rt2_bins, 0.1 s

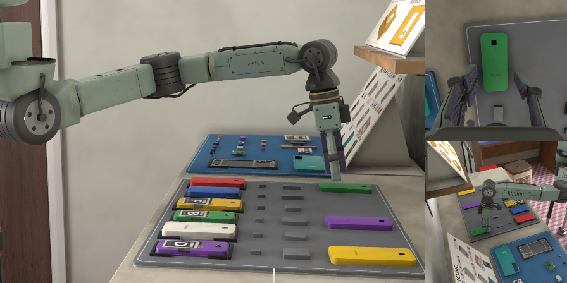R 861 95 54, 18 -4 -98, -21 -98 0, 63. Base. Camera 551 -1239 369, 3 98 -19, 100 -3 1

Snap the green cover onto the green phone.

0 130 127 126 128 128 128 122 128 128 128
